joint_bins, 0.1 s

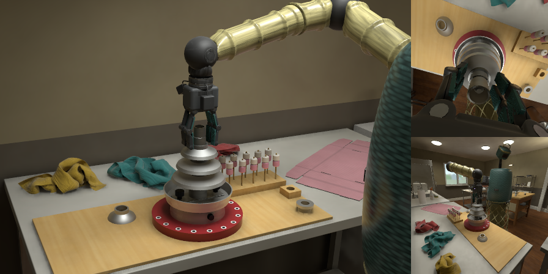R joints 112 38 69 111 105 78 -82, 676 -87 249, -1 0 -100, -49 -87 1, 60. Torso joints 775. Base. Camera -53 1019 715, 51 -79 -33, -84 -55 3

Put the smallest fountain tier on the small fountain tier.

131 127 130 126 132 131 127 136 128 128 128 128
